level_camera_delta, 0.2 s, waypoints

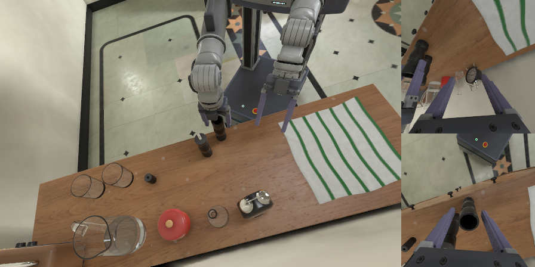R -63 617 328, 0 100 0, 98 0 -18, 64. L 97 553 275, -27 73 -63, 92 0 -39, 64. Camera 723, -18 89 43, 98 20 0

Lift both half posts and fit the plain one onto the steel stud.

R501501499 L500500500500500500500
